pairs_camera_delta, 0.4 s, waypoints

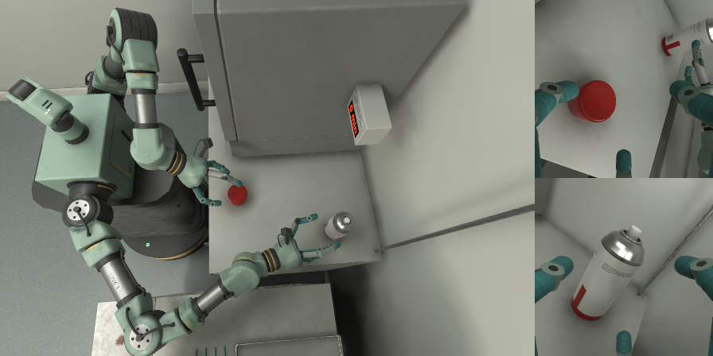R 159 170 797, 91 -31 27, 39 87 -32, 110, tips 0 -63 146, 55 32 146, -54 32 146. L -122 23 841, 74 37 56, 64 -14 -75, 100, tips 0 58 147, 50 -29 147, -50 -29 147. Camera 915, 2 -35 -94

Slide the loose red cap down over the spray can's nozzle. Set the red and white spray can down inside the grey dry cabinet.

R: position x=+13 y=-4 z=+7 rotation rx=+0.0 ry=-0.1 rz=-0.2 grip=+1 thumb thumb_x=+0 thumb_y=+0 thumb_z=-1 index index_x=+0 index_y=+0 index_z=+1 middle middle_x=+0 middle_y=+0 middle_z=+1 | L: position x=+4 y=+3 z=+8 grip=+1 thumb thumb_x=+0 thumb_y=+0 thumb_z=+0 index index_x=+0 index_y=+0 index_z=+0 middle middle_x=+0 middle_y=+0 middle_z=+0
